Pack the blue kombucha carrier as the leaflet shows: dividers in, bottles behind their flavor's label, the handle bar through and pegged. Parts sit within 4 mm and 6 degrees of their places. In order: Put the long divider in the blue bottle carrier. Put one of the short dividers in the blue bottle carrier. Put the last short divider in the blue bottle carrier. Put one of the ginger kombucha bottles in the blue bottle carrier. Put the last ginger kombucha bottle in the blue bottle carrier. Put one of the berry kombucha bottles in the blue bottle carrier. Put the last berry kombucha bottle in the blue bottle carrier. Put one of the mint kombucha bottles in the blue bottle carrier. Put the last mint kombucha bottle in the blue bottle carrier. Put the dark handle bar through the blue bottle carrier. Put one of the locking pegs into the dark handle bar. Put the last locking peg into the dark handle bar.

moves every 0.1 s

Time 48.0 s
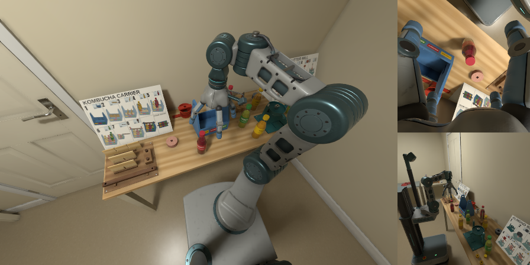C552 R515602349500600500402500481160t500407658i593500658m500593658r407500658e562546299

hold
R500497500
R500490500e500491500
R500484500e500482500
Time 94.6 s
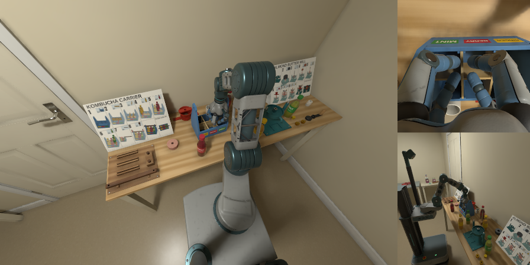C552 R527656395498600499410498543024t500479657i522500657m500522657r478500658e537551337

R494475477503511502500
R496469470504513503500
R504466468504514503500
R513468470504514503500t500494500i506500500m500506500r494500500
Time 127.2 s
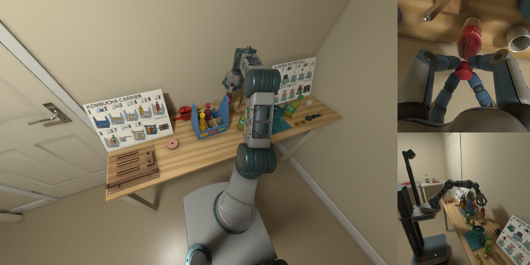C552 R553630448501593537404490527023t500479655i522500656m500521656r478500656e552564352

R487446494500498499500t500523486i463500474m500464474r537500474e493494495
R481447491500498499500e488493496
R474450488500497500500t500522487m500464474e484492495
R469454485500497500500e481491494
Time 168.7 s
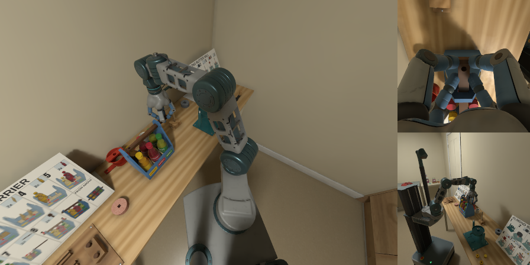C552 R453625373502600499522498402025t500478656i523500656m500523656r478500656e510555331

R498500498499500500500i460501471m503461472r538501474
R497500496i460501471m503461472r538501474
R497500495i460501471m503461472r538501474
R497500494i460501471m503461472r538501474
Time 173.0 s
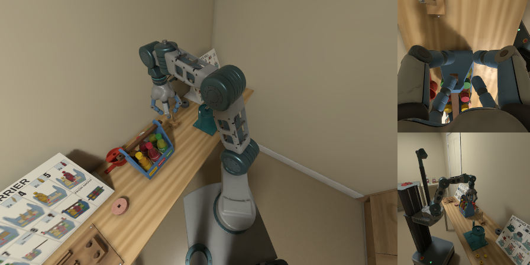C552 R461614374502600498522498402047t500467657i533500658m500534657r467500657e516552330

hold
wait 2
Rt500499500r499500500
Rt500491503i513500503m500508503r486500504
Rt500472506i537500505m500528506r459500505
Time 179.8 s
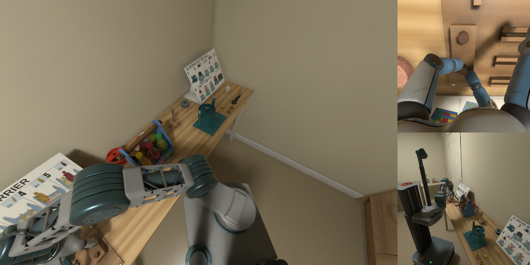C552 R389670241500600500402500480011t500485657i620500641m500516657r379500641e449573268

R500483500i493500505r507500506
R501479501500501500500i493500505r507500505
R502479502500502500500i493500505r507500505
R505478509500504499500t500506497i493500505r506500505
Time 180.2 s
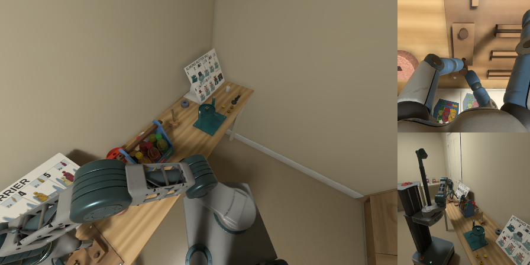C552 R390662241499600500402499481011t500486658i612500647m500516657r388500648e451570269

R508476516500507499500i493500505r507500505
R512471525500510500500i493500504
R515466530500511500500i494500503r501500500
R516462534500512500500
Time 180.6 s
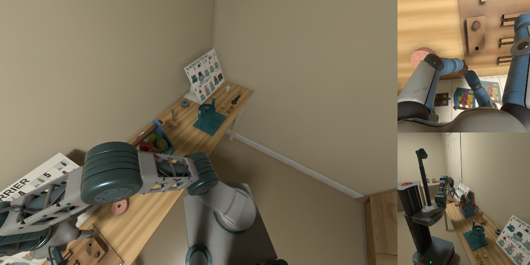C552 R394650251499600500400499494011t500486657i604500653m500516657r394500652e459562276

R517462534500512499500i495500502
R516461533500513499500i495500503r504500502
R516461533500514499500r507500504
R515461534501515499500
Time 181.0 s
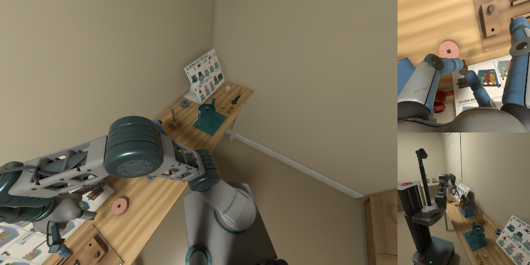C552 R401633265499600499401499514011t500486657i599500655m500516657r395500652e470555286

R514462535501515499500r505500503
R513462535500516499500
R512464537500516499500
R512468541500515499500i501500499
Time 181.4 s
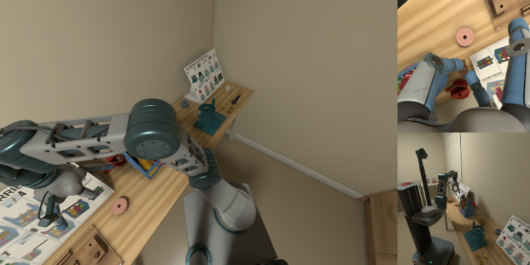C552 R407617280500600500407500536011t500486657i598500656m500516657r400500655e478551293

R512472543500514500500
R512479547500512500500
R513486549500509499500i499500500
R514495549500505499500
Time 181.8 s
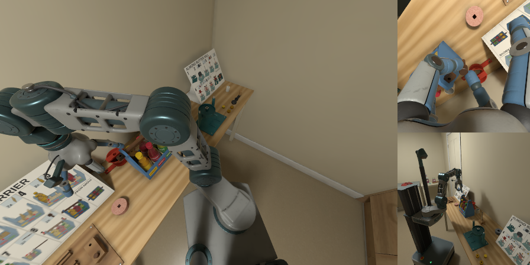C552 R412608299500600500414500552011t500486657i598500655m500516657r400500655e484549300

R513500546500503500500
R511503536501502500500
R508503525
R504502512
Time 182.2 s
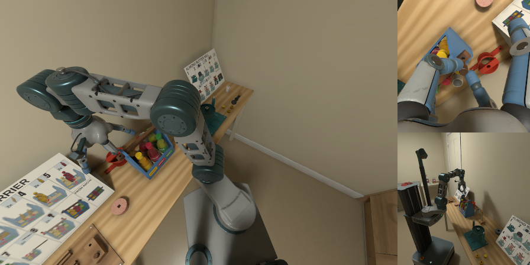C552 R417609315500600500416500554011t500486657i597500656m500516657r400500655e488549305

R501501503500500500500
hold
hold
hold
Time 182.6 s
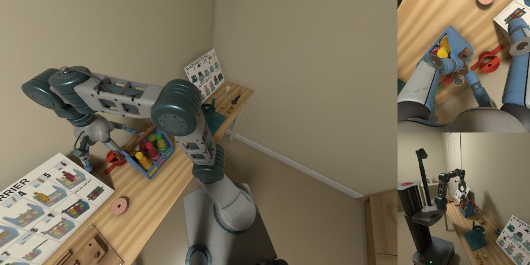C552 R417609316500600500416500554011t500486657i597500656m500516657r400500655e488549306

R499505500
R498510500
R498512500
R499511499
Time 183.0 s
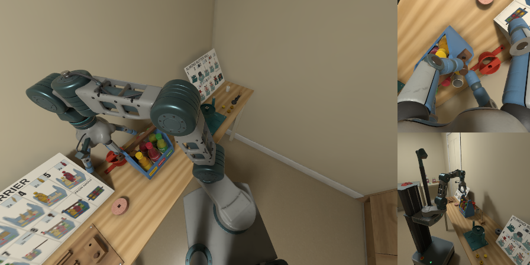C552 R416613316500600500416500554011t500486657i597500656m500516657r400500655e488549306

R500509499
R500508500
R500507501
R501506500
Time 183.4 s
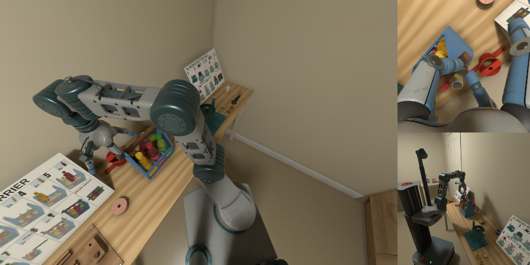C552 R416616316500600500416500554011t500486657i597500656m500516657r400500655e488549306

hold
R500501500
hold
hold
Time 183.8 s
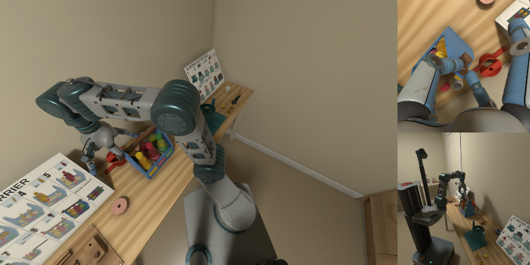C552 R416617316500600500416500554011t500486657i597500656m500516657r400500655e488549306

hold
R501503500
R501507501
R502510501
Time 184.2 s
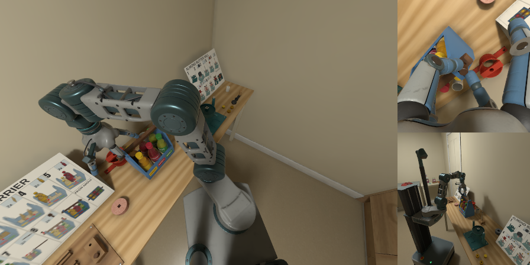C552 R416619316500600500416500554011t500486657i597500656m500516657r400500655e488549306

R502509501
R501505500
hold
hold
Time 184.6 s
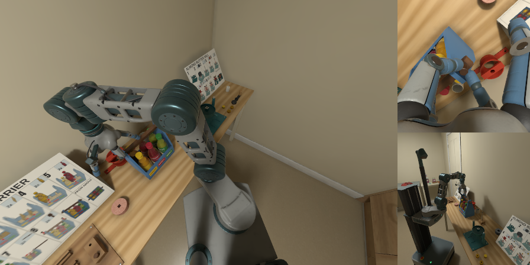C552 R417621316500600500416500554011t500486657i597500656m500516657r400500655e488549307

hold
Rt500503499m500495498
Rt500500499m500499500
Rt500498500m500502500
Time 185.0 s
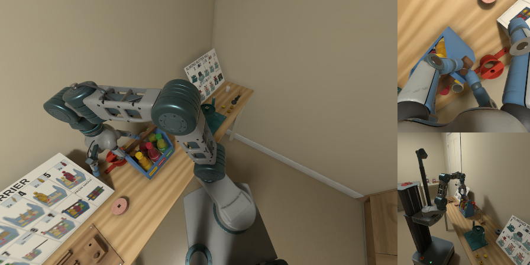C552 R417621316500600500416500554013t500485658i597500656m500517658r400500655e488549307

Rt500496500m500504500
Rt500493500i508500496m500506499r493500496
Ri517500490m500505500r486500492
Ri518500489m500502500r486500491
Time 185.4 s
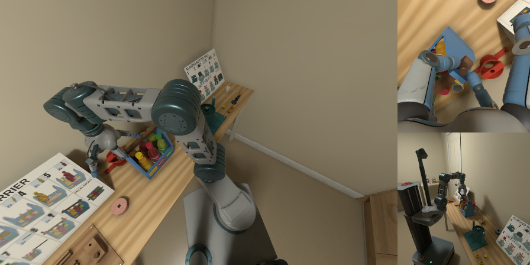C552 R417621316500600500416500554025t500478657i607500650m500522657r392500651e488549307

Rt500499500i517500488r488500491
R500494500i512500491r492500494
R500483500r494500495
R501480497500502500500i505500496r494500495
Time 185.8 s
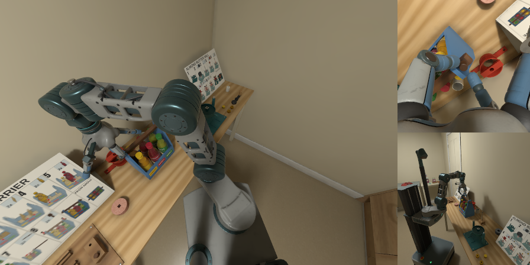C552 R417617316500600500416500555025t500478657i621500640m500522657r382500643e488549306

R502487492500506500500r495500495
R502496481500509500500i502500498r495500495
R502501465500510500500r497500497
R502506453500511500500
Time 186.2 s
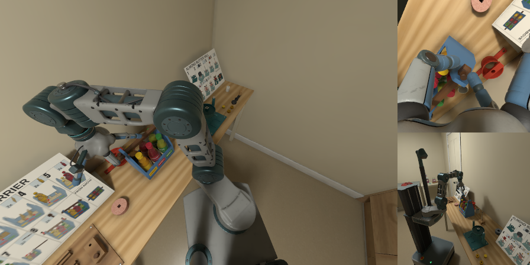C552 R417615305499600500424499565025t500478657i624500638m500522657r377500639e490548303

R499512448500512500500
R495520450500511499500m500501500
R492527453500511500500
R490531455499511500500
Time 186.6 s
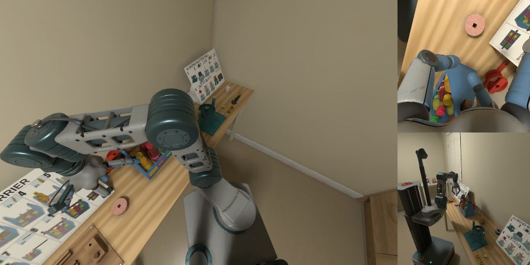C552 R415625285500600501437499577026t500478657i624500638m500523657r376500638e487548296

R489533457499510500500e479507486
R488534458499509500500
R489533457499508501500
R490532455499506501500
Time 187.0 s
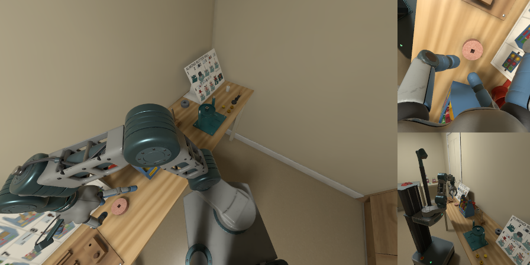C552 R411639266500600500447500585026t500478657i624500638m500523657r376500638e477551288

R490531455500505501500
R490531456500505500500
R489531456499504500500
R488532457499503501500
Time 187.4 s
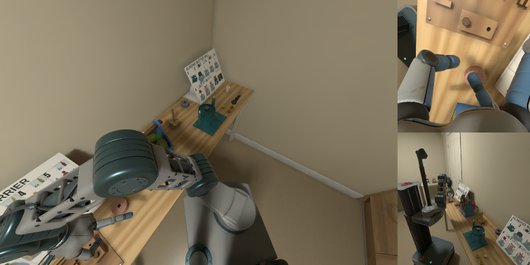C552 R406652247501600500453500588026t500478657i624500638m500523657r376500638e466556277

R487532459500503501500
R488528466500502501500
R490521475499501501500
R494512486499501501500
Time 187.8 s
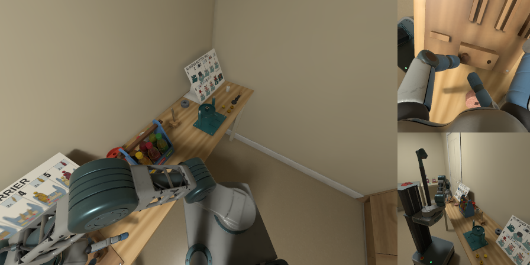C552 R402663234501600500456500590026t500478657i624500638m500523657r376500638e458563265

hold
R499501499
hold
hold
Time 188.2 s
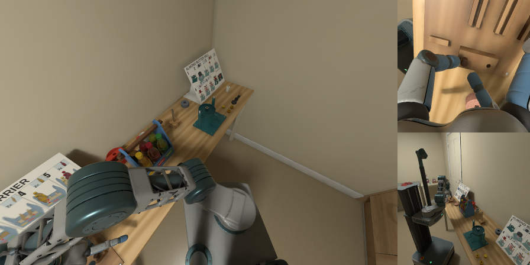C552 R401663233500600500456500590026t500478657i624500638m500523657r376500638e457564264

R500507501
R500514502500499500500
R499516501
R499513500
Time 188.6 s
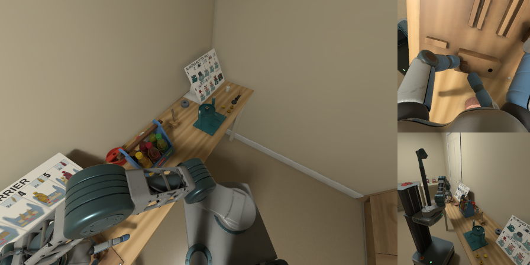C552 R401669234500600500456500590026t500478657i624500638m500523657r376500638e455565264

R500507500
hold
hold
hold
Rt500505500m500495500
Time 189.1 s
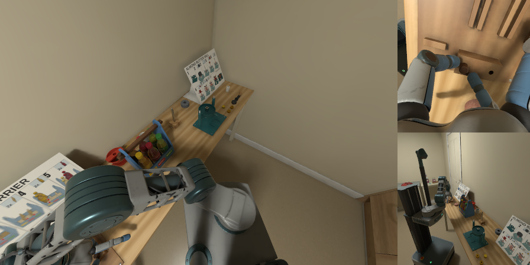C552 R401670234500600500456500590026t500478657i624500638m500523657r376500638e454566263

hold
Rt500505500m500495500
Rt500505500m500495500
Rt500505500m500495500
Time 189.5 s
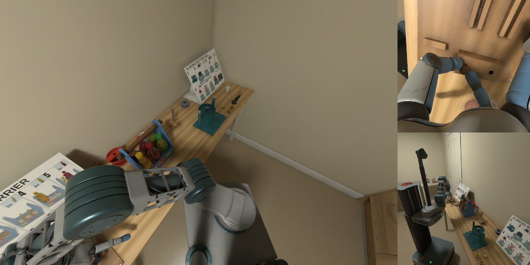C552 R401670234500600500456500590014t500484658i624500638m500517658r376500638e454566263

Rt500505500m500495500
Rt500502498i499500501m500496498
Rt500505496i497500503m500491495r504500504
R500496500t500506496i494500505m500490494r507500506
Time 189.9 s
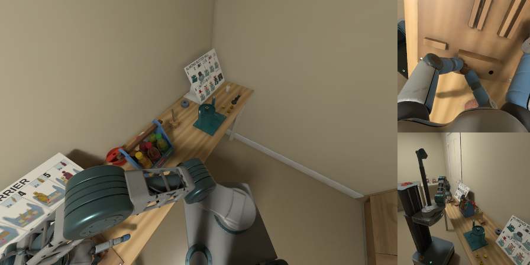C552 R401670234500600500456500590011t500485657i622500639m500516658r378500640e454566263

R500486500t500507497i493500505m500490495
R501479501i493500505r507500505
R502478502500499500500i493500505r507500505
R505479508500498500500i493500505r507500505
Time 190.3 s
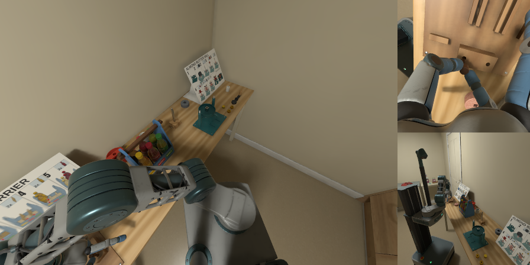C552 R402662234500600500455500589011t500485657i614500646m500516657r386500646e457563265

R509479517500496500500i493500504r507500505
R515478528500496500500i493500504r507500505
R520475536500496499500i494500504r507500504
R521473540500496499500r507500504
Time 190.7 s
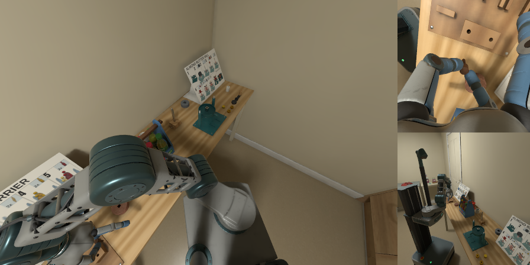C552 R408652247500600500450500586011t500485657i606500650m500516657r395500652e466556274

R522472542500496500500
R522473543500496499500i495500503r506500503
R522474544500496499500
R521475545501497499500i494500503r504500502
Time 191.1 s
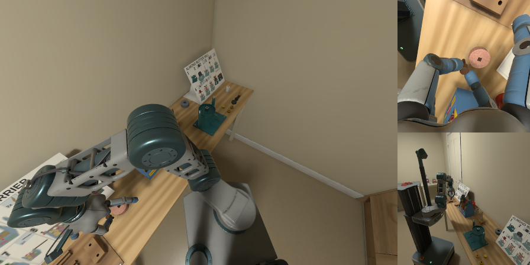C552 R417640265499600499445500583011t500486657i602500653m500516657r401500655e479550287

R521476545501497499500i495500503r503500501
R521476544500496499500
R520477545500496499500
R519477546501496499500
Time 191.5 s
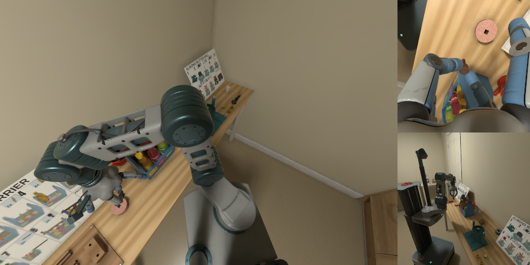C552 R426630284500600500440500580011t500486657i598500656m500516657r403500656e493547297

R519477546501495499500
R519478547500495500500
R518478548500495500500
R518479548501494499500
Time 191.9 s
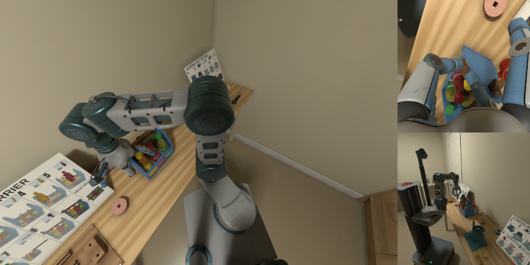C552 R434621304499600499434500575011t500486657i598500656m500516657r403500656e504546304

R517479547501494499500
R516480548500494499500
R515481549500494500500
R514482550501493500500
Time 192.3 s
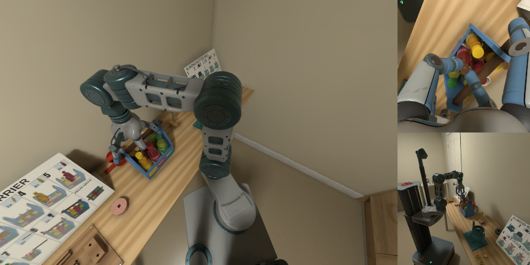C552 R440612325499600499427500568011t500485657i598500656m500516657r403500656e511546308

R514483550501492499500
R512485551501492499500
R510488552500492500500
R508493551500492500500
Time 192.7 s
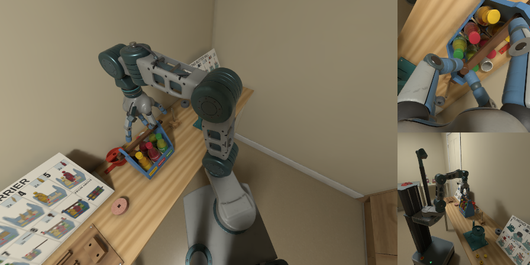C552 R445606347500600500419500559011t500485657i598500656m500516657r403500656e510547314

R507500551501494500500
R505505544501496500500
R504508533
R502507520
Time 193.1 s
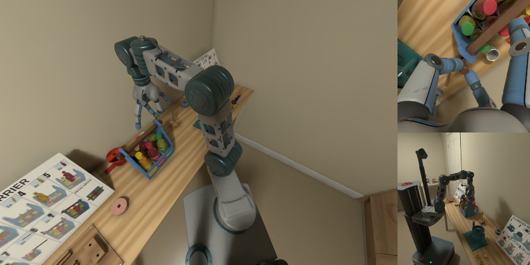C552 R448609364500600500416501554011t500485657i598500656m500516657r403500656e506549321

R500504508
hold
hold
hold
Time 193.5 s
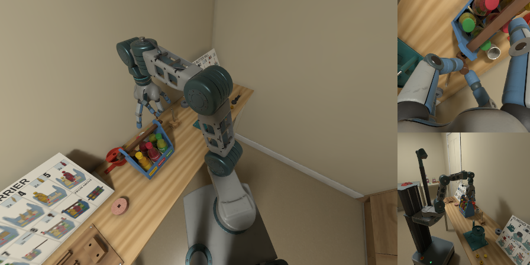C552 R448609365500600500416500555011t500485657i598500656m500516657r403500656e506549322

R500505499
R501510499
R501512499
R500510500
